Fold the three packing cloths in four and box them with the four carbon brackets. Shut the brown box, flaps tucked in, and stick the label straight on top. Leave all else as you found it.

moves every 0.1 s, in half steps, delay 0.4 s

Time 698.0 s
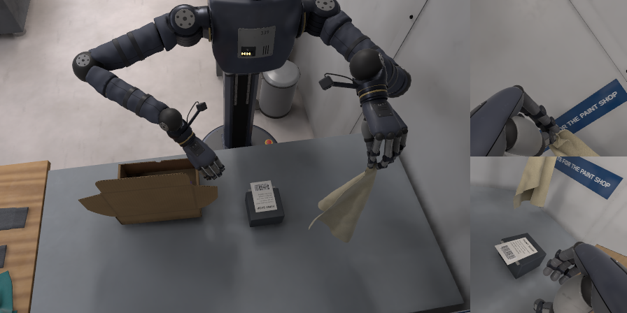C561 R490751381530595502562482423036t515522624i521572625m504572625r487573622l472575609e392698439 L582665338508582444488557581000t511459624i521454624m505447625r488453622l472451609e625691422

hold
hold
hold
hold
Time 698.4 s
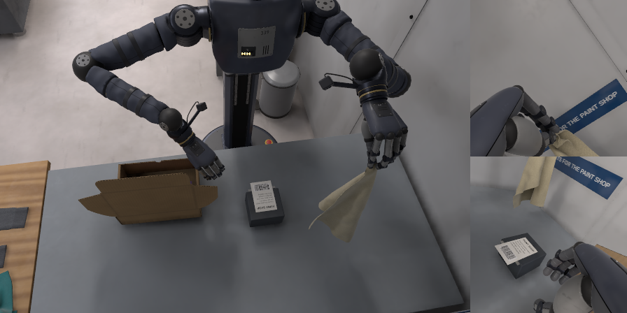C561 R490751381530595502562482423036t515522624i521572625m504572625r487573622l472575609e392698439 L582665338508582444488557581000t511459624i521454624m505447625r488453622l472451609e625691422

hold
hold
hold
hold
hold
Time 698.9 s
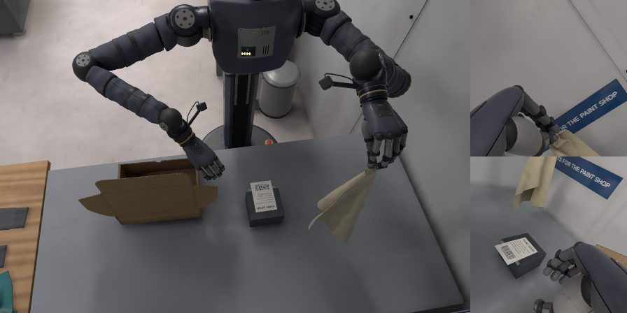C561 R490751381530595502562482423036t515522624i521572625m504572625r487573622l472575609e392698439 L582665338508582444488557581000t511459624i521454624m505447625r488453622l472451609e625691422

hold
hold
hold
hold
hold
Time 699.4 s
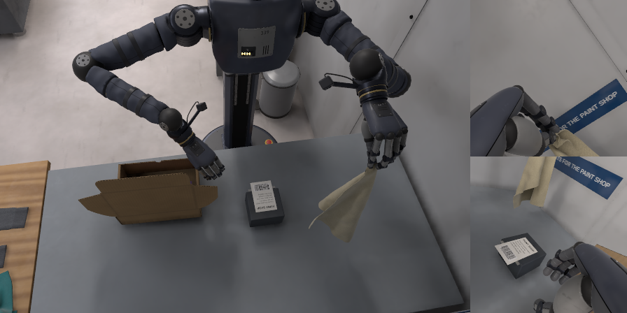C561 R490751381530595502562482423036t515522624i521572625m504572625r487573622l472575609e392698439 L582665338508582444488557581000t511459624i521454624m505447625r488453622l472451609e625691422

hold
hold
hold
hold
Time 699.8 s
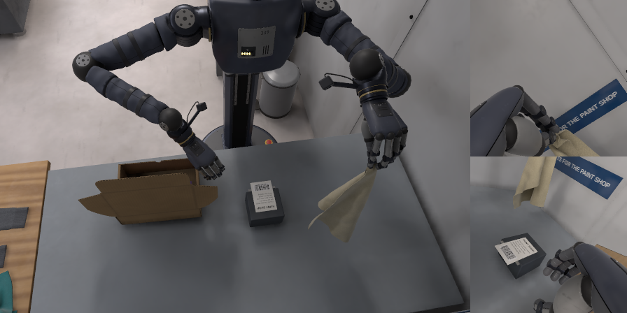C561 R490751381530595502562482423036t515522624i521572625m504572625r487573622l472575609e392698439 L582665338508582444488557581000t511459624i521454624m505447625r488453622l472451609e625691422

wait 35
R506498501502502496500 L502494505498502499500
R513494502502506492500 L503488508497504501500
R523490502502508487500 L507480512497506501500
R530488503503512484500 L509474518496508500500
R538486503504514478500 L509468522494510499500
R541486502505516476500 L511464523491512500500
R543486503505518476500 L511462523491514500500
R543484503503518475500 L511464523494514499500
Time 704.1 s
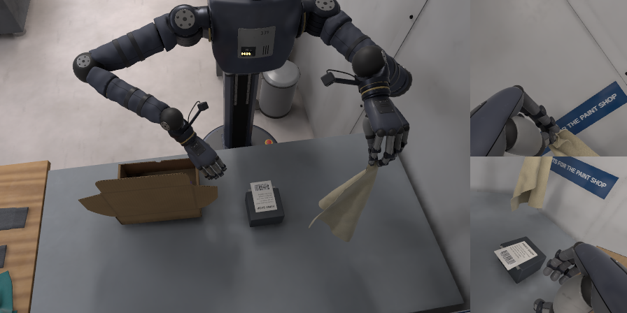C561 R493750382535594502558480421036t515522624i521572625m504572625r487573622l472575609e392699439 L582662340507581442490558581000t511459624i521454624m505447625r488453622l472451609e626691423

R546484502503516475500 L510464525494512499500
R548484501505516476500 L508466524493512501500
R549482500505516476500 L509468522493512501500
R547482499505516476500 L512470521494510499500
